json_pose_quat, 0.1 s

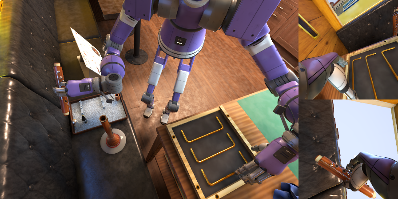R 447 -417 408, 1 -92 -40, 77 -24 59, 23, tips 15 26 124, 24 64 126, 6 64 125, -10 42 56. L 501 339 447, -1 1 -100, -88 48 1, 96, tips 15 12 123, 21 -106 124, 4 -106 125, -13 -107 122. Base. Camera 679 -9 936, -51 -7 -86, -29 95 9
{"right": {"position": [0.447, -0.417, 0.408], "rotation": [0.499, 0.755, 0.359, -0.229], "gripper": 0.023, "thumb": [0.015, 0.026, 0.124], "index": [0.024, 0.064, 0.126], "middle": [0.006, 0.064, 0.125], "ring": [-0.010, 0.042, 0.056]}, "left": {"position": [0.501, 0.339, 0.447], "rotation": [0.001, 0.510, -0.860, -0.005], "gripper": 0.096, "thumb": [0.015, 0.012, 0.123], "index": [0.021, -0.106, 0.124], "middle": [0.004, -0.106, 0.125], "ring": [-0.013, -0.107, 0.122]}, "base": [0.000, 0.000, 0.000]}

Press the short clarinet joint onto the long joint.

{"right": {"position": [0.459, -0.400, 0.432], "rotation": [0.532, 0.701, 0.408, -0.243], "gripper": 0.008, "thumb": [0.019, 0.061, 0.109], "index": [0.021, 0.045, 0.118], "middle": [0.006, 0.048, 0.118]}, "left": {"position": [0.501, 0.340, 0.447]}}
